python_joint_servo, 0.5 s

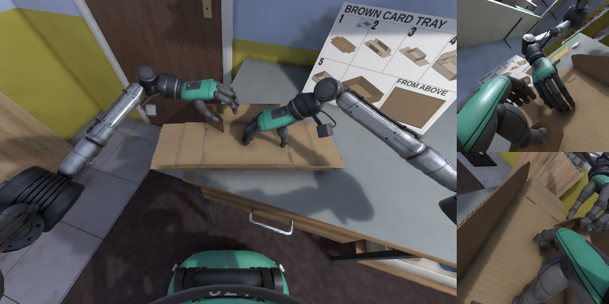R joints 55 47 -48 101 89 -71 -48, 490 -114 795, 1 4 -100, 8 100 4, 96, tips 15 -12 122, 21 106 124, 4 106 126, -13 107 121, -28 104 102. L joints 55 28 -39 78 112 -70 -71, 547 12 865, -1 -59 -81, 3 81 -59, 55, tips 15 -12 124, 21 -82 125, 4 -82 125, -13 -83 122, -28 -84 109. Torso joints 183. Base. Head 0 44. Camera 165 0 1218, 57 0 -82, 0 -100 0
right.servo_j([0.952, 0.815, -0.845, 1.761, 1.547, -1.233, -0.836])
right.gripper.move(0.096)
right.move_thumb(0.015, -0.012, 0.122)
right.move_index(0.021, 0.106, 0.124)
right.move_middle(0.004, 0.106, 0.126)
right.move_ring(-0.013, 0.107, 0.121)
right.move_little(-0.028, 0.104, 0.102)
left.servo_j([0.961, 0.483, -0.674, 1.370, 1.951, -1.214, -1.246])
left.gripper.move(0.055)
left.move_thumb(0.015, -0.012, 0.124)
left.move_index(0.021, -0.082, 0.125)
left.move_middle(0.004, -0.082, 0.125)
left.move_ring(-0.013, -0.083, 0.122)
left.move_little(-0.028, -0.084, 0.109)
torso.move(0.183)
base.move(0.000, 0.000, 0.000)
head.move(0.001, 0.767)

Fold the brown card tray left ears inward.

right.servo_j([0.942, 0.811, -0.849, 1.751, 1.549, -1.225, -0.848])
right.gripper.move(0.089)
right.move_thumb(0.015, -0.008, 0.123)
right.move_index(0.022, 0.106, 0.124)
right.move_middle(0.005, 0.101, 0.127)
right.move_ring(-0.013, 0.106, 0.121)
right.move_little(-0.028, 0.104, 0.103)
left.servo_j([0.934, 0.525, -0.649, 1.405, 1.969, -1.232, -1.249])
left.move_thumb(0.014, -0.012, 0.125)
left.move_ring(-0.013, -0.082, 0.122)
